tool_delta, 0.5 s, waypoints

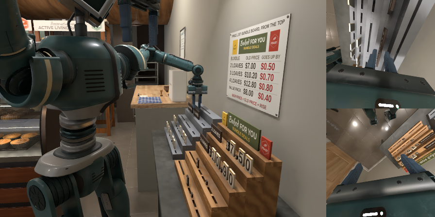R -52 -55 532, 0 100 0, 42 0 91, 110. L 197 254 1217, 1 100 0, 100 0 9, 22. Base. Camera 1288, 0 22 98, 100 0 0

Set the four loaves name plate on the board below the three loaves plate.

R500500500 L500501530501500500478
